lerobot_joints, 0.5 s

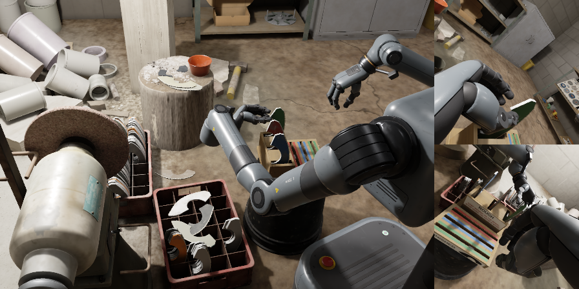R joints 18 55 -18 128 75 -75 -17, 480 -153 528, 1 0 -100, 39 92 0, 15, tips 16 31 124, 25 62 124, 6 62 124, -13 40 67. L joints 26 17 -5 71 96 -71 9, 602 55 467, -40 -91 -14, -92 39 9, 21, tips 17 -28 123, 25 -65 125, 6 -65 124, -14 -66 121. Torso joints 233. Base. Camera -305 760 1302, 66 -38 -65, -48 -88 2
{"right_j1.pos": 17.8, "right_j2.pos": 54.9, "right_j3.pos": -18.1, "right_j4.pos": 128.5, "right_j5.pos": 74.8, "right_j6.pos": -75.4, "right_j7.pos": -17.2, "right_grip.pos": 15, "right_thumb_x.pos": 16.5, "right_thumb_y.pos": 30.7, "right_thumb_z.pos": 123.6, "right_index_x.pos": 24.9, "right_index_y.pos": 61.9, "right_index_z.pos": 124.4, "right_middle_x.pos": 5.6, "right_middle_y.pos": 62.3, "right_middle_z.pos": 124.5, "right_ring_x.pos": -13.1, "right_ring_y.pos": 40.2, "right_ring_z.pos": 66.7, "left_j1.pos": 26.3, "left_j2.pos": 16.7, "left_j3.pos": -4.6, "left_j4.pos": 71.4, "left_j5.pos": 96.3, "left_j6.pos": -71.2, "left_j7.pos": 9.0, "left_grip.pos": 22, "left_thumb_x.pos": 16.7, "left_thumb_y.pos": -27.5, "left_thumb_z.pos": 123.5, "left_index_x.pos": 25.2, "left_index_y.pos": -65.3, "left_index_z.pos": 124.9, "left_middle_x.pos": 5.6, "left_middle_y.pos": -65.2, "left_middle_z.pos": 124.3, "left_ring_x.pos": -14.2, "left_ring_y.pos": -65.6, "left_ring_z.pos": 121.1, "t1.pos": 232.8, "forward.pos": 0.0, "left.pos": 0.0, "turn_left.pos": 0.0}

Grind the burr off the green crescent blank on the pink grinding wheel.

{"right_j1.pos": 17.8, "right_j2.pos": 54.9, "right_j3.pos": -18.2, "right_j4.pos": 128.5, "right_j5.pos": 74.8, "right_j6.pos": -75.4, "right_j7.pos": -17.1, "right_grip.pos": 16, "right_thumb_x.pos": 16.5, "right_thumb_y.pos": 30.1, "right_thumb_z.pos": 123.4, "right_index_x.pos": 24.5, "right_index_y.pos": 62.2, "right_index_z.pos": 124.4, "right_middle_x.pos": 5.6, "right_middle_y.pos": 62.4, "right_middle_z.pos": 124.3, "right_ring_x.pos": -13.1, "right_ring_y.pos": 40.2, "right_ring_z.pos": 66.9, "left_j1.pos": 23.9, "left_j2.pos": 15.0, "left_j3.pos": -6.5, "left_j4.pos": 75.5, "left_j5.pos": 94.4, "left_j6.pos": -68.7, "left_j7.pos": 10.7, "left_grip.pos": 22, "left_thumb_x.pos": 16.8, "left_thumb_y.pos": -27.0, "left_thumb_z.pos": 123.4, "left_index_x.pos": 25.1, "left_index_y.pos": -65.4, "left_index_z.pos": 124.9, "left_middle_x.pos": 5.6, "left_middle_y.pos": -65.3, "left_middle_z.pos": 125.1, "left_ring_x.pos": -14.1, "left_ring_y.pos": -65.7, "left_ring_z.pos": 121.1, "t1.pos": 232.8, "forward.pos": 0.0, "left.pos": 0.0, "turn_left.pos": 0.0}
